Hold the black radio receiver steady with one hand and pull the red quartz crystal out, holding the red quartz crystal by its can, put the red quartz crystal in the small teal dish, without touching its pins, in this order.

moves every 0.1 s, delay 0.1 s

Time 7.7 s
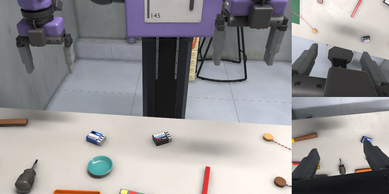C536 R438591406500600500600500499094e400532481 L548568376500600500400500501094e576510455

hold
R504501499501502500500 L499502501499502500500
R509502497502505500492 L497506502498504500492
R520505494505511499500 L492514504496510501500
R533509490507517498491 L487523506493516502491
R547513485511525497500 L481534508490524503500
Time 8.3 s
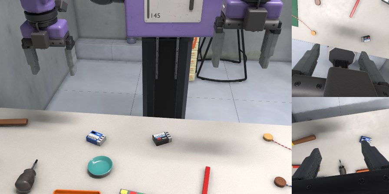C536 R444592404501600505599500489077e405528476 L545572377499600496401499510077e577509457

R559516480513531497494e547483451 L476542511487530503493
R568518477514535495500e550491449 L471547513486534505500
R572519475514537492495e547501452 L469550514486536507495
R573520475513538489500e543508458 L467551515486536510500
R573521475512537488496e538514463 L466553516487537511495
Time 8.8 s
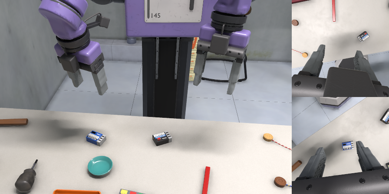C536 R470599395515597521582499443066e424525455 L534592382486597481416499555065e581506459

R570524475510536488500e533518468 L467554517488536512500
R566526476509534489500e529521471 L468555517489535512500
R558529478508530489500 L472553516490531511500
R550531481507526490500 L475550514492527510500
R537530485505520492500 L481541511494520508500
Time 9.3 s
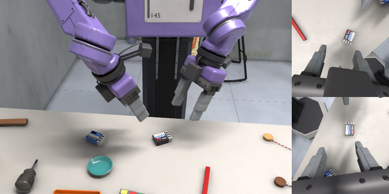C536 R497610385540589522548500412062e437533443 L521614389461590479452499588060e591516449

R525524490502514495497 L488530507496513506497
R514515494501508497497 L494518504498507503500
hold
hold
R500500500
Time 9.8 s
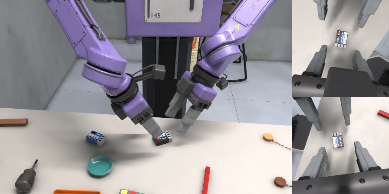C536 R504617383546587519536501407059e440537440 L518622391454587482463500593057e594523444

hold
L500500500
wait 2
R500501500 L498503499
R501502501499500500493 L497506499500500500497
R503504501 L493513498
R505506502500500500490 L491517497500500501497
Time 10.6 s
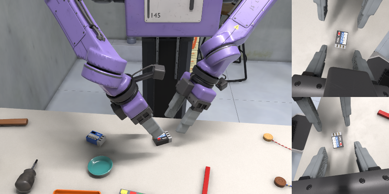C536 R504617383546587518536500407052e440537440 L517623390454587482463500593054e593524443

R507508503 L490520497
R509511504500500500489 L492520496
R510513505 L494516497
R510513505499499500494 L497512499500500500491
R509511504 L498506499
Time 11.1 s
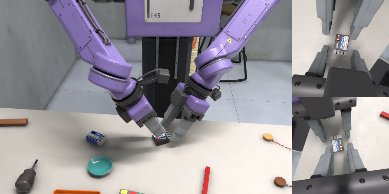C536 R507621384546587518536500407024e442539439 L513631389453586482463500593042e589530439

R507509503 L500503500500500500493
R505506502 L500501500
R503504502
R502502501
R501501501500500500497
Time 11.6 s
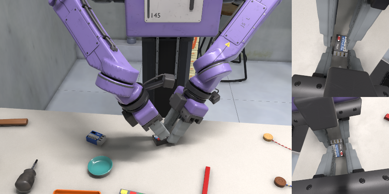C536 R510625385546587518537499407025e443540438 L513632389453586482463500593035e589530439

hold
L500500500500500500465
hold
hold
hold
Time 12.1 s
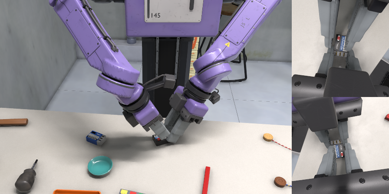C536 R510625385546587518537499407022e443540438 L513632389453586482463500593029e589530439

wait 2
R500502500500500500495
R500504500500501500488
R500507500
R500509500
R500510500
R500508499
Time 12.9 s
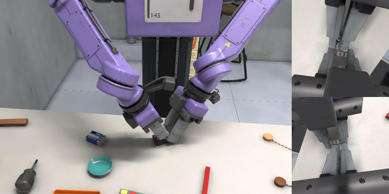C536 R510627385546587518536500407009e444541438 L513632389453586482463500593029e589530439

hold
hold
R500500500
R500500500500500500503
R500500500500500500503
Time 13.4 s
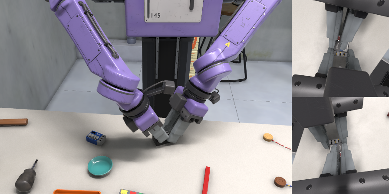C536 R510629385546587518536499407013e444542438 L513632389453586482463500593029e589530439

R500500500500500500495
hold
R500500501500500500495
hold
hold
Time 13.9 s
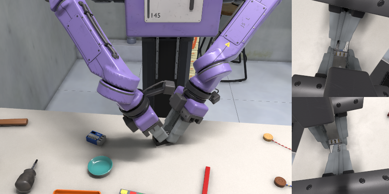C536 R510629385546587518536499407003e444542438 L513632389453586482463500593029e589530439

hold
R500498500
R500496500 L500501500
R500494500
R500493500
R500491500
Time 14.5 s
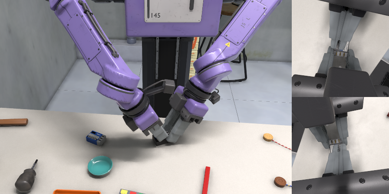C536 R510628385546587518537500407004e444541438 L513632389453586482463500593029e589530439

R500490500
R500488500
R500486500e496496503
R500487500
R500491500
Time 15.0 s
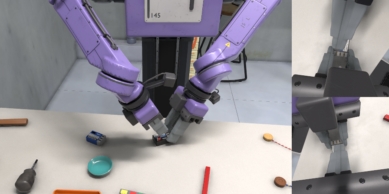C536 R510623385546587518536499407000e443539439 L513632389453586482463500593029e589530439

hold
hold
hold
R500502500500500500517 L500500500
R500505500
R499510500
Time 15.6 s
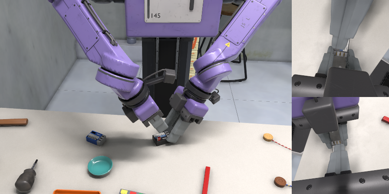C536 R510622385546587518536499407017e443539439 L513632389453586482463500593029e589530439

R499514500
R499515500501500500500
R500514500501500500497
R500511500
R500508500
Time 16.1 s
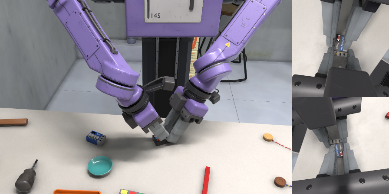C536 R510627385546587519537500407014e443542438 L513632389453586482463500593029e589530439

R500505500
hold
R500501500
R500500500500500500496
hold
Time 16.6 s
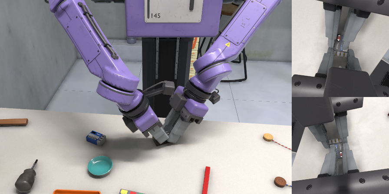C536 R510629385546587519536500407010e444542437 L513632389453586482463500593029e589530439

R500500500500500500490
hold
hold
hold
R500499500 L500501500
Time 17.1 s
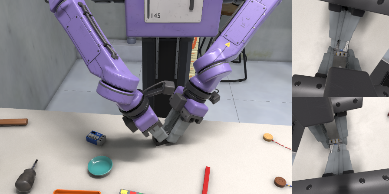C536 R510629385546587519537500407003e444542437 L513632389453586482463500593029e589530439

R500497500
R500495500
R500494500
R500492500
R500490500
R500487500
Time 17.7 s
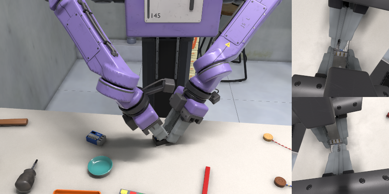C536 R510627385546587519537500407003e443541438 L513632389453586482463500593029e589530439

R500486500
R500488500
R500491500
R500495500
hold
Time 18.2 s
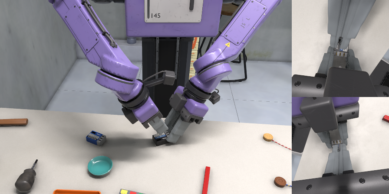C536 R509622385546587518536500407003e443538439 L513632389453586482463500593029e589530439

hold
hold
R498494499499500500500 L500501500500500500521
R494490496498500499500
R480489489495500498500
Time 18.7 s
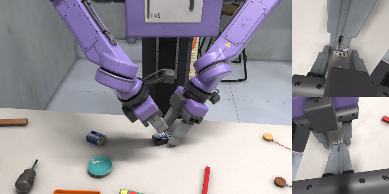C536 R509620385547587518536500407003e442537440 L513633389453586482463500593050e589531439

R466494481492500497500e475504507 L500499500
R453499474490500496500 L501496501
R447503471488500495500 L502490501
R445504470488500495500 L506481502
R446505470487500495500 L510472504
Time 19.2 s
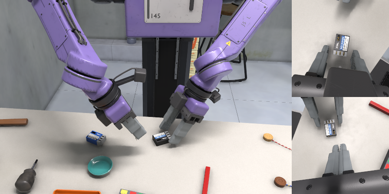C536 R491619375552585506536484408003e431541443 L514630389453586482463500593050e590529440

R449509472488500496500 L514462506
R454514474489500496500 L516457507
R466521482492501497500 L517457507
R480524489 L516460506
R492521495 L513469505
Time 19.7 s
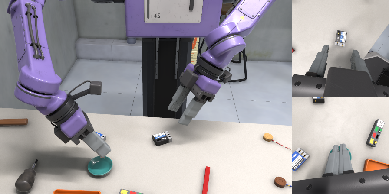C536 R474625365557582494534470411003e424549444 L520614392453586481463500593050e599519448

R498515498 L509478504
L505489502
hold
L500499500
hold
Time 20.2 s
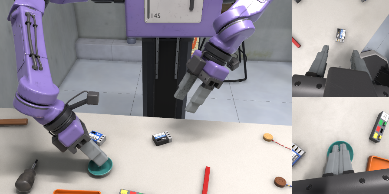C536 R473629365556582493534470411003e424551443 L523608392453586482463500593050e602517451

hold
R500500500499500500511
hold
hold
hold
R501499501
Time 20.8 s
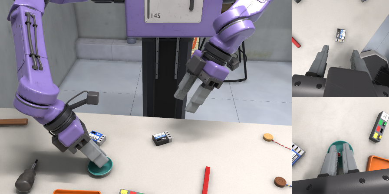C536 R473629365556582493534469411014e424551444 L523608392453586482463500593050e602517451

R500494502
R499487503e495495503
R498474505e492488507
R497463508e490482510
R497454509e490476514
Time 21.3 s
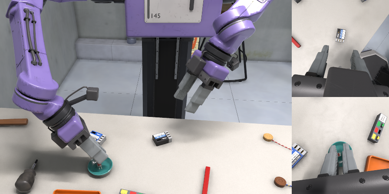C536 R473624366556582493534469411014e422547446 L523608392453586482463500593050e601517451

R497453510501499500520e491477515
R497461508
R498473506
R499486503500500500500
hold
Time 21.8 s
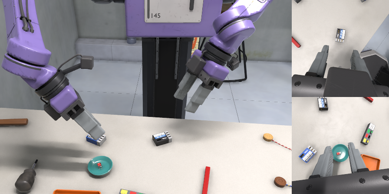C536 R471608369556582493535469411034e419540451 L523608392453586482463500593050e602517451

hold
hold
hold
hold
hold
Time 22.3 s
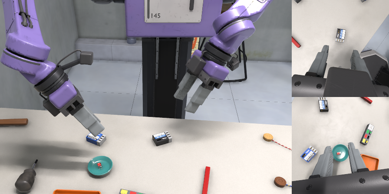C536 R472607369556582493535469411034e419539451 L523608392453586482463500593050e601517451

hold
hold
hold
hold
hold
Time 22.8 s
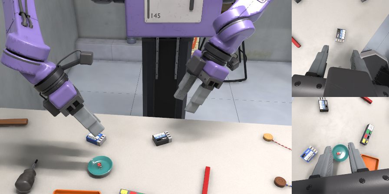C536 R472607369556582493535469411034e419539451 L523608392453586482463500593050e601517451

done
